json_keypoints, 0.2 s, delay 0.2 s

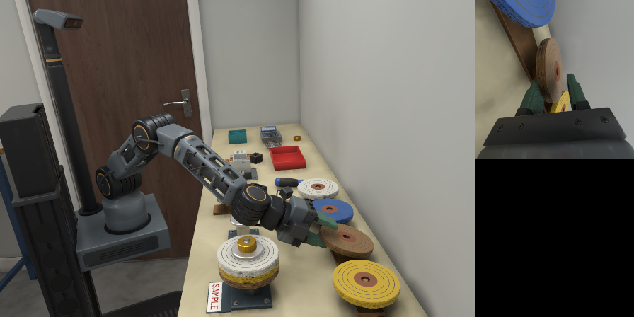R 474 -565 76, 83 -33 -44, 41 -16 90, 41. Base. Camera 55 -1161 535, 32 88 -35, 93 -37 -8
{"arm": {"points": [374.0, -525.5, 128.6, 461.5, -560.0, 48.0, 486.8, -570.0, 103.1]}, "base": [0.0, 0.0, 0.000]}

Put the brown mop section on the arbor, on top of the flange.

{"arm": {"points": [374.3, -525.6, 128.4, 464.8, -561.3, 54.3, 484.1, -568.9, 96.7]}, "base": [0.2, 0.0, 0.000]}
